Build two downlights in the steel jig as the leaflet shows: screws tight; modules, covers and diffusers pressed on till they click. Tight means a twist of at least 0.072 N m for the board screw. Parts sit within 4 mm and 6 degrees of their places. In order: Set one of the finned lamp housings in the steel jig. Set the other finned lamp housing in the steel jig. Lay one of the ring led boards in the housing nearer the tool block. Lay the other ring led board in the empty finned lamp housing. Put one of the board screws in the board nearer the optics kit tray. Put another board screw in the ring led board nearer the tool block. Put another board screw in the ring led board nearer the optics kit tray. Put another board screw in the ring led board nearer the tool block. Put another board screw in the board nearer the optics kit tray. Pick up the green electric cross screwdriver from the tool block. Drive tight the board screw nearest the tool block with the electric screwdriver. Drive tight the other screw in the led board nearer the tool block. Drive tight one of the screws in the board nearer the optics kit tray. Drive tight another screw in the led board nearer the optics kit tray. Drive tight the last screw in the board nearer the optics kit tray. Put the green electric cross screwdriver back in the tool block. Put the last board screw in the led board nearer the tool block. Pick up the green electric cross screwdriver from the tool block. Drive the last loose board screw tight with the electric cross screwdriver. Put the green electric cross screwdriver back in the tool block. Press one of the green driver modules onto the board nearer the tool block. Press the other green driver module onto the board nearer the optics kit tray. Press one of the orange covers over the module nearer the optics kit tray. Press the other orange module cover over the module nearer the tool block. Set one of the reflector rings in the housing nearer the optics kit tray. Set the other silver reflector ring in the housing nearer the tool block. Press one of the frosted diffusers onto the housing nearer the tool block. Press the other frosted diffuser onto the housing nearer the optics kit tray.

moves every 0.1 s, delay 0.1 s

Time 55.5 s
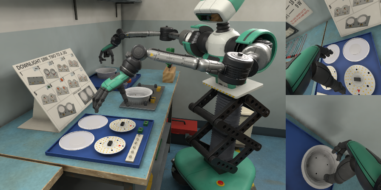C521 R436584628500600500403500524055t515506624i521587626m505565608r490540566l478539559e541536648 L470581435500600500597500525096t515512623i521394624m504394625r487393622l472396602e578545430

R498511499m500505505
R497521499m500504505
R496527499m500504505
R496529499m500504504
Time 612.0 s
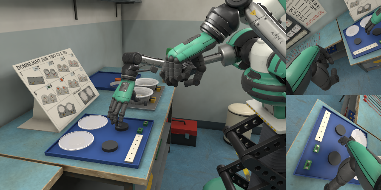C521 R487596446512597522457525413096t515463606i521630607m504631608r487631604l469624584e552561509 L522543374500600500600500497004t517467606i518439608m507457574r490460566l479461560e596548330

hold
hold
hold
hold
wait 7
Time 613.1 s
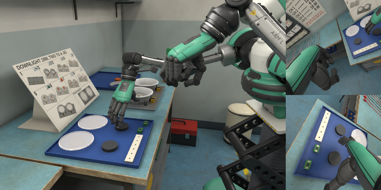C521 R487596446512597522457525413096t515463606i521630607m504631608r487631604l469624584e552561509 L522543374500600500600500497004t517467606i518439608m507457574r490460566l479461560e596548330

hold
hold
hold
hold
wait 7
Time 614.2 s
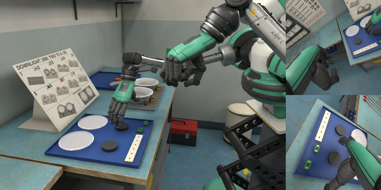C521 R487596446512597522457525413096t515463606i521630607m504631608r487631604l469624584e552561509 L522543374500600500600500497004t517467606i518439608m507457574r490460566l479461560e596548330

hold
hold
hold
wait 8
R499504499
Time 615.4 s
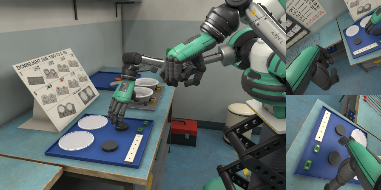C521 R487596446512597522457525413096t515463606i521630607m504631608r487631604l469624584e552561509 L522543374500600500600500497004t517467606i518439608m507457574r490460566l479461560e596548330

R498508498
R498511497
R499511497
R499512498
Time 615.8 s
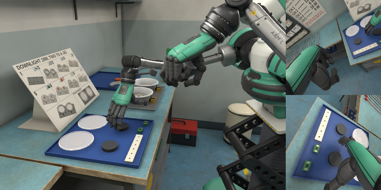C521 R486599445512597522457525413096t515463606i521630607m504631608r487631604l469624584e552561508 L522543374500600500600500497004t517467606i518439608m507457574r490460566l479461560e596548330

R499511499
R500509500
R501507500
hold
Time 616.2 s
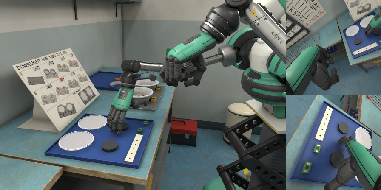C521 R486604444512597522457525413096t515463606i521630607m504631608r487631604l469624584e553563507 L522543374500600500600500497004t517467606i518439608m507457574r490460566l479461560e596548330

hold
hold
hold
hold
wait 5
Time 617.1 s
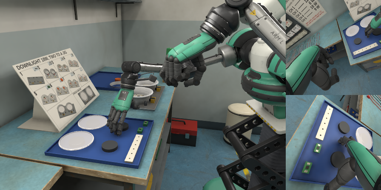C521 R486605444512597522457525413096t515463606i521630607m504631608r487631604l469624584e553564507 L522543374500600500600500497004t517467606i518439608m507457574r490460566l479461560e596548330

hold
hold
hold
hold
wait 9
